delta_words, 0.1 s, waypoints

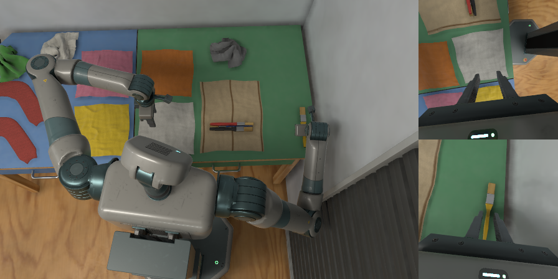R 434 1496 590, 9 91 40, 100 -8 -2, 32. L -217 1344 575, 0 100 0, 0 0 -100, 50. Base. Camera 2357, 1 94 34, 100 -1 0

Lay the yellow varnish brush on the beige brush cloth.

R right 1 down 15 away 3 ccw 1 L left 1 tipaway 0 B499501500
